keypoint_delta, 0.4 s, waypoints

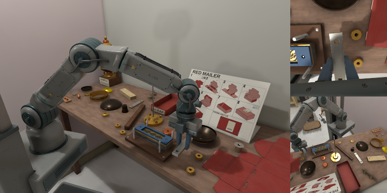R 133 454 564, -2 100 0, 78 1 -62, 24. Base. Camera 528, -1 40 92, 100 3 0

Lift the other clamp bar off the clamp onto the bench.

R504560494519500485481500515 B500500500
